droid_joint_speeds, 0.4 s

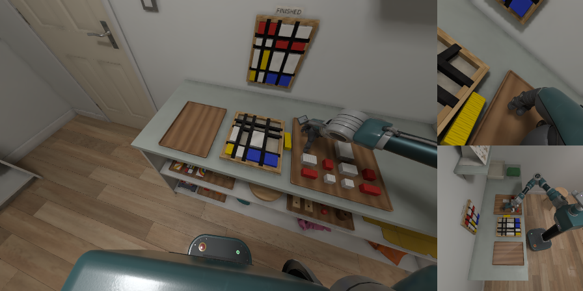R joints 105 70 -122 111 51 -52 68, 544 -311 67, 1 -1 -100, 98 -19 1, 94, tips 15 -8 124, 24 101 125, 6 101 125, -10 40 66, -22 39 59. Torso joints 642. Base. Camera 125 4 553, 58 7 -81, 12 -99 0

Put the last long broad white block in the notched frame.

[0.00, 0.37, 0.06, -0.41, 0.45, 0.31, -0.91, 0.03, 0.000, 0.000, 0.000, 0.000, 0.000, 0.000, 0.000, 0.000, 0.000, 0.000, 0.000, 0.000, 0.000, 0.000, 0.000, 0.001, 0.000, 0.000, 0.000]
